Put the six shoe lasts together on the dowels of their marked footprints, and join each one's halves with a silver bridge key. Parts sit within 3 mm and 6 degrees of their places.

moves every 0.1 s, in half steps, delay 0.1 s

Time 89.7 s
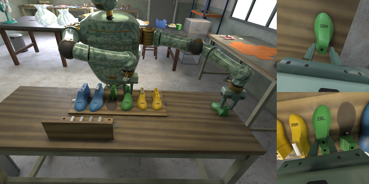C534 R488628436501600500401501488028e417559428 L629631413500600500599500489045e588563471

R499504502 L499504502
R499500502
hold
hold
R498500499500502500515 L499498502500500500460
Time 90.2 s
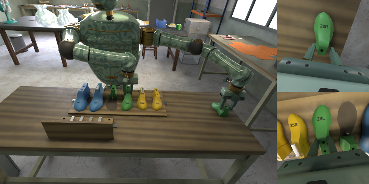C534 R488629436501600500401501488028e417560428 L629632413500600500599500489045e588564471

L499498502500500500460
R500500500500500500500 L500498500500500500466
hold
R499498502 L500496500
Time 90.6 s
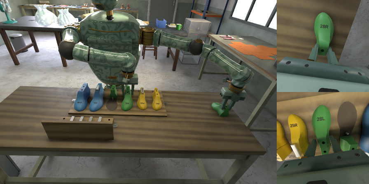C534 R488629435501600500401501489043e417560428 L629632413500600500599500489028e588564471

R499496502 L499490502
R499488502 L493470502500504500500
R499476502 L482444504500510500500
R498468499 L456422506500522500500
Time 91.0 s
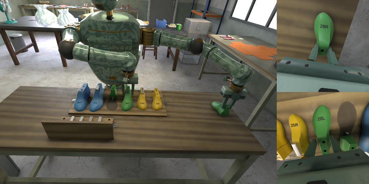C534 R489627435501600500401501489043e417560428 L628629413500600500599500488028e588563472

R494464498 L422408511500540500500
R487470494 L392414513499558502500
R477480486500502500500 L369432518499572502500
R465490477500502500487e465500492 L358456518501578503500
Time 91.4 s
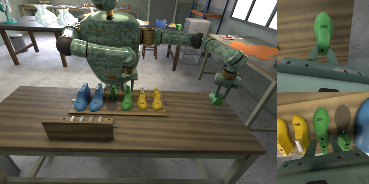C534 R487621434501600500401501489043e416555428 L611612415501600499590499457028e593558485

R452496467500502500500 L356478520502580501500
R441500456500502500500 L354492519502580501500
R433500449500504500500 L353498521501580503500
R427498447 L354498519501580503500
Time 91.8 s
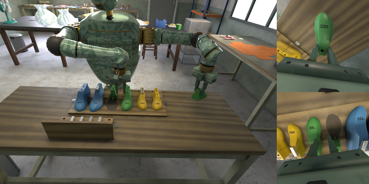C534 R477620426501600500400501490030e406555426 L582608419501600499553498415028e594558491

R425498447499504502500 L354498519502580501500e495488466
R424500444 L354498519502580501500e487484451
R424500444500504500500 L354496519501580503500e480482436
R425498447 L353498521501580503500e473482425
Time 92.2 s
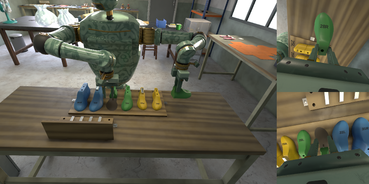C534 R461620415501600500400501493030e392554426 L552608422501600499500499400028e593556485

R425498447500504500500 L353498521502580501500
R424498444 L353498521500580500500
R424500444499504502500 L353498521500578500500
R424500444 L351498520501580503500
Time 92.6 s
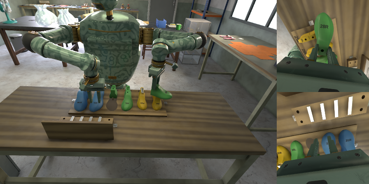C534 R446620403501600500400501495030e380553427 L522608426501600499446499416028e586553468

R426500445500504500500 L353498521501580503500
R429504448 L355498522499580502500
R432512451498504499500 L353498521500580500500
R440522458 L357498520500576500500
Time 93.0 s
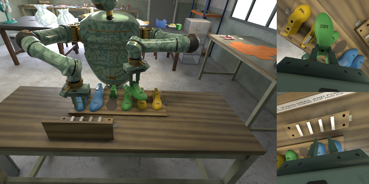C534 R431621392501600500400501497030e371552430 L493608430500600499409500458028e567551445

R453532465499502502500 L366500519501572503500
R468536476 L390510517501560503500
R481534487 L424526512499542502500
R489526494 L457544508499524502500
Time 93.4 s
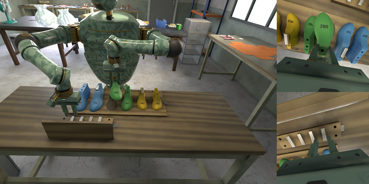C534 R422628385501600500400501499030e368556431 L468609433500600500400500503028e543553431

R496514499 L481558506
R500506500 L493556502
R502500501 L497538501
L499518502
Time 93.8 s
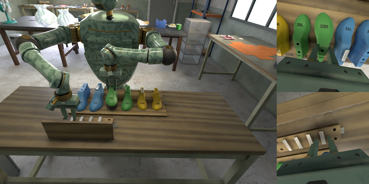C534 R421631384500600500400500499030e368558431 L464620433499600500400499510028e537562429

hold
hold
L499498502
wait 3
R500500500 L501500504498502499500
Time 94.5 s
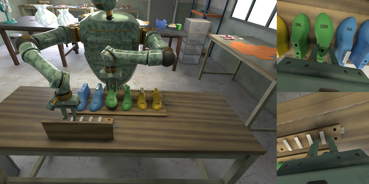C534 R421631384500600500400500499030e368558431 L464622434499600499400499510028e537564429

R502504501 L500502506
R501506503 L499504508
R499506502 L499504508500502500500
R499504502 L500506506
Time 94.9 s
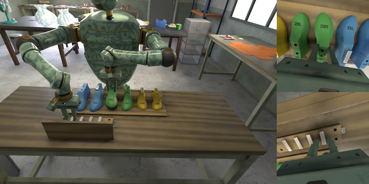C534 R421632384500600500400500499030e368559430 L464623435500600499401500511028e537565429

R499504502 L501508504
R501506503 L499510502
R500506500 L499510502
R500506500 L500510500
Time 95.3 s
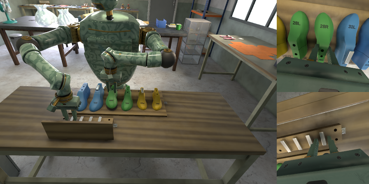C534 R421633384501600500400500499030e368559431 L464625435500600499401500512028e537566429

R499506502 L502510501
R501504503 L500510500
R500504500 L500510500
R500504500 L500510500
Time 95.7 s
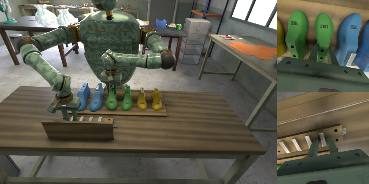C534 R421635384500600500400500499030e368560430 L464628435500600499401500512028e537568429

R499506502 L500508500
L500504500
hold
hold
R500498500500500500470 L500500500500500500515
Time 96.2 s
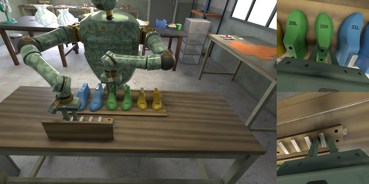C534 R421636384500600500400500499030e369561430 L464629435499600499401499512028e537570429

hold
hold
hold
R501496503
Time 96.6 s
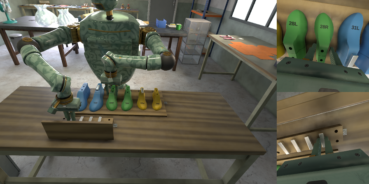C534 R421636384500600500400500499013e369561430 L464629435499600500401499512043e537570429

R499490502
R500472500
R500450500
R501428509
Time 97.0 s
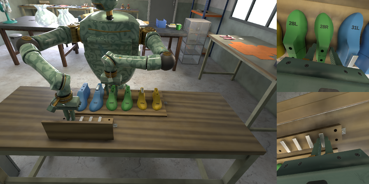C534 R421632384501600500400501499013e368560430 L464629435499600499401499512043e537570429

R500412523
R499416551e466456520
R498434584
R499460612
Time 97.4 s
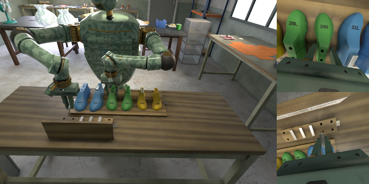C534 R421616391501600499400501499013e364550433 L464629435499600500401499512043e537570430

R498480633
R498494641 L501496503
R498498641 L499490502
R499502631 L499476497
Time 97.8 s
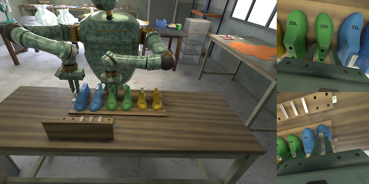C534 R420612418500600499400500499013e353547439 L464629435499600500401499512043e537570430

R499508612 L498460493
R500512580 L496458480500498500500
R500512549 L492470457500496500500
R501510522 L487484428500494500487
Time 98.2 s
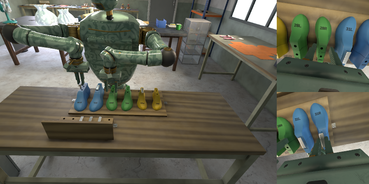C534 R420614438500600499400500499013e349548442 L464622432499600499401499511043e537565429

L482494400500494500500
L477498382498492499500
L476498375498492499500
L476506375498492499500
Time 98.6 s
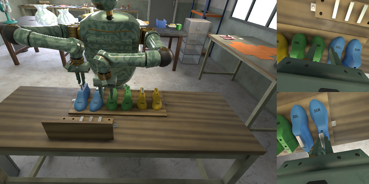C534 R420615439500600500400500499013e349549442 L459620411500600500400500506043e532564428

L477518382497492501500
L483532403497494501500
L488546432497496501500
L493546459496496501500
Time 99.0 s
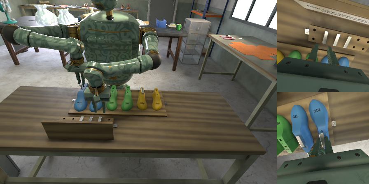C534 R420615439500600500400500499013e349549442 L455625389500600501400500501030e519568427

L496534482
L498518495
hold
hold
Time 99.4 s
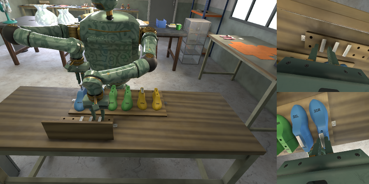C534 R420615439500600500400500499013e349549442 L455631385500600499400500499030e514573427

hold
R499502502 L502502501
R501506503 L500504500
R501510503 L500506500
R500510500 L499506502
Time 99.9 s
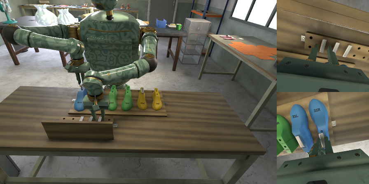C534 R420616439500600500400500499013e349550442 L455632385500600499400500499030e514573428

R500510500 L500506500
R500510500 L500506500
R501510503 L500506500
R499510502 L501506503
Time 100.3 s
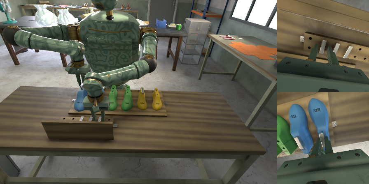C534 R420618439500600500400500499013e349551442 L455633385500600499400500500030e514574428

R499510502 L501506503
R500510500 L499506502
R502510501 L500506500
R501510503 L500506500
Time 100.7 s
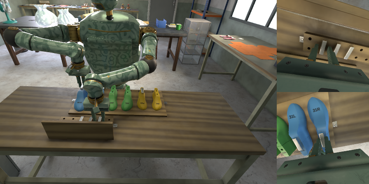C534 R420620439500600500400500499013e349552441 L454635385500600499400500500030e514575428

R499508502
L499502502
hold
hold
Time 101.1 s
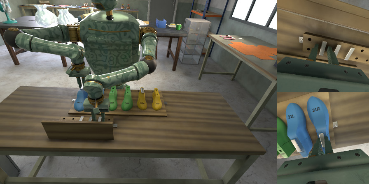C534 R420622439500600500400500499013e349553441 L455636385500600499400500499030e513576428

hold
R500500500500500500514 L500498500500500500470
hold
hold
hold
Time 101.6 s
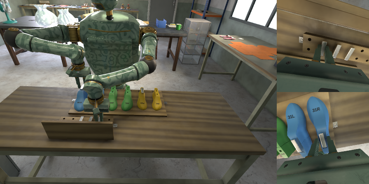C534 R420622439500600500400500499027e349553441 L455636385500600499400500499013e513576428

R501498503 L501496503
L501490503
L500474500
L500454500
L504434508
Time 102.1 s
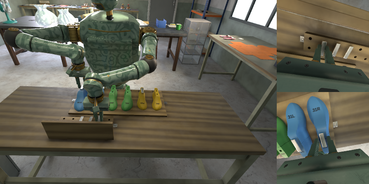C534 R420622439500600500400500499027e349553441 L455632385500600499400500499013e514575428

L509420516
R499496502 L520422534
R500488500 L536436561
R502478494 L550460587
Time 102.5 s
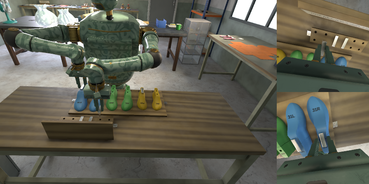C534 R420622439500600500400500499027e349553441 L457617390500600498400500499013e519566427

R506468483 L563480605
R509470461 L568494615
R515482433 L571498618
R520492405 L569500617
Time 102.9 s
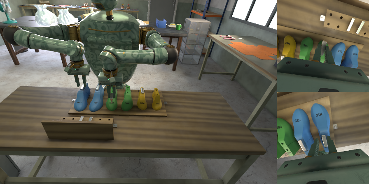C534 R422616434500600500400500499027e350550441 L470614411499600497400499500013e538562429

R525498386 L569502617
R526502376498500499503 L562504608
R527508374 L551506590
R526520376 L537510566
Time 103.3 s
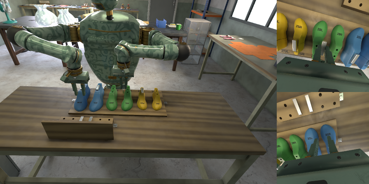C534 R427616410501600500400501499030e358549436 L483614433499600498400499500013e555559436

R525540384 L521512537
R520556405 L509510518
R514562431
R507552460
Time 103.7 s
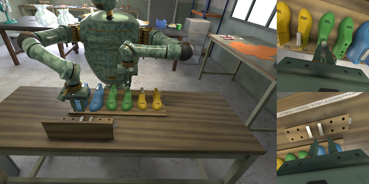C534 R431625388501600501400501499030e372554429 L487616440500600499400500499013e560560439

R504534482
R502516494
hold
hold
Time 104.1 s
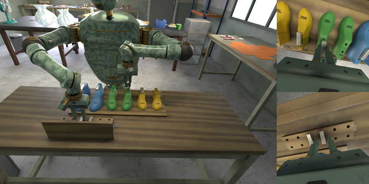C534 R432631384501600500400501499030e377559428 L487616440500600499400500500013e560560439

hold
R499502502 L500502500
R499504502 L502506501
R501506503 L502510501
R501506503 L499512502
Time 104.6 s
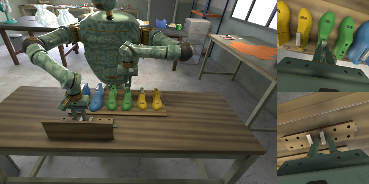C534 R432631384501600500400501499030e377559428 L487617440500600499400500500013e560561439

R499506502 L499512502
R500506500 L499510502
R500506500 L500510500
R499506502 L500510500
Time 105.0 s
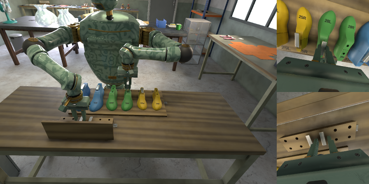C534 R432633384501600500400501499030e377560428 L487620440500600499400500500013e560563439

R499506502 L500512500
R500506500 L499512502
R502508501 L499510502
R501508503 L500510500
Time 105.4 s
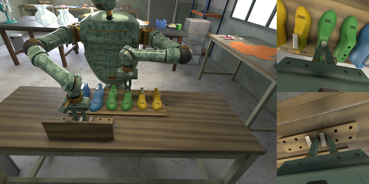C534 R432635384501600500400501499030e377561428 L487623440500600499400500500013e560565439

L502508501
hold
R500500500
hold
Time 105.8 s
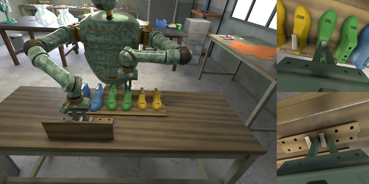C534 R432636384501600500400501499030e377562428 L487624440500600499400500500013e560566440

hold
R499498502500500500470 L499500502500500500514
hold
hold
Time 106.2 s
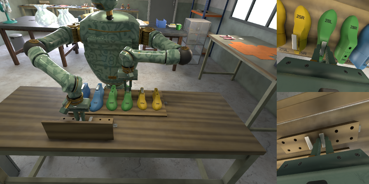C534 R432636384501600500400501499013e377562428 L487624440500600499400500500027e560566439

hold
R500496500
R500492500
R499478502 L500500500
R499458502
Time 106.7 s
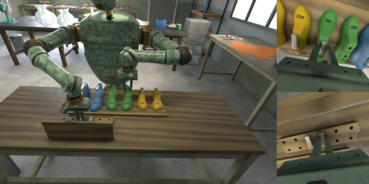C534 R432635384501600500400501499013e377561428 L487624440500600499400500500027e560566439

R499436504
R499416508
R496408524 L499494502
R489408549 L499486502
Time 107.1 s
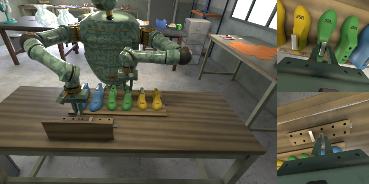C534 R432621386501600499400501499013e375554428 L487624440500600499400500499027e560566439

R481426578e445460525 L500476500
R475448603 L497466497
R472472617 L486468485
R472486624 L471482467
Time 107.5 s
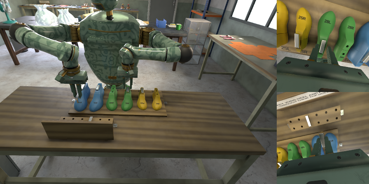C534 R428607402501600499400501499013e365545433 L487619439499600499400499499027e560563439

R473496614 L451496441501500498503
R478500594 L431500417
R483502566 L418500400
R491500539 L414500394
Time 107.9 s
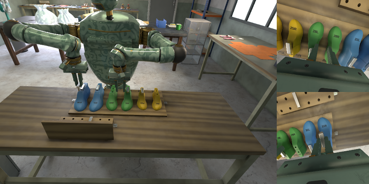C534 R423606424501600499400501499013e353544440 L476618425501600500400501499030e550561433

R498500518 L411500391
R500500506 L411500391
L413510391
L416526395
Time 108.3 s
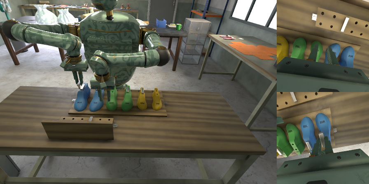C534 R422606427501600500400501499013e352544441 L457618403501600501400501499030e528563427

L429544412
L448558435
L468556459
L485538482
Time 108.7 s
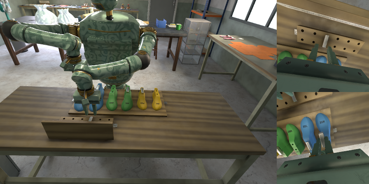C534 R422607427501600500400501499013e352544441 L444627386501600501400501499030e505570428

L496520494
hold
hold
hold
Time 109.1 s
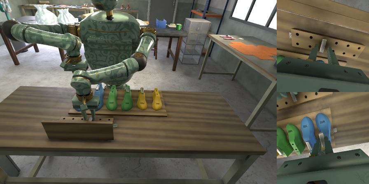C534 R422607427501600500400501499013e351544441 L443631385500600500400500499030e501573429

L500516500
L500530500
L499526502
L499510502499500502470
